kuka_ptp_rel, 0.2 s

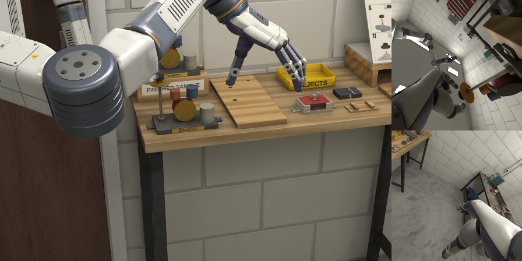R joints 82 25 -69 95 -130 92 -118, 622 -64 342, 0 0 -100, 100 0 0, 96, tips 15 -12 123, 21 106 124, 4 106 125, -13 107 122, -28 104 102. L joints -16 80 -60 97 56 87 -96, 337 417 151, 96 14 24, -10 98 -17, 25, tips 15 -19 124, 15 -75 126, 6 -44 74, -10 -40 66, -21 -39 59. Torso joints 860. Base. Camera 603 -1065 757, -9 88 -46, 100 10 -2

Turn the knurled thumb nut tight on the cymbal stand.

R: PTP_REL {A1 -0.01, A2 -0.02, A3 -0.01, A4 -0.10, A5 0.00, A6 -0.06, A7 -0.06}
L: PTP_REL {A1 -3.12, A2 2.01, A3 -1.50, A4 2.78, A5 -0.09, A6 3.37, A7 -3.23}
L: GRIP(25.0)
